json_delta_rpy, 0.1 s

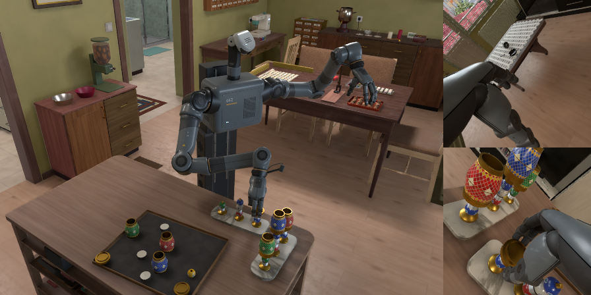R 538 -158 100, -1 -1 -100, 72 -69 0, 49, tips 16 14 124, 27 80 125, 6 80 125, -14 42 56. L 423 462 445, 0 0 -100, -100 0 0, 96, tips 17 13 122, 29 -106 123, 6 -107 125, -18 -107 121. Camera 1442 -857 1020, -76 43 -49, 49 87 2

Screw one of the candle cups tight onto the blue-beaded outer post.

{"right": {"position": {"x": 0.4, "y": 0.1, "z": 0.0}, "rotation": {"roll": -0.1, "pitch": 0.2, "yaw": 5.7}, "grip": 0.54, "thumb": {"thumb_x": 0.0, "thumb_y": -1.1, "thumb_z": 0.0}, "index": {"index_x": 0.1, "index_y": 1.8, "index_z": -0.1}, "middle": {"middle_x": 0.0, "middle_y": 2.3, "middle_z": 0.2}}}
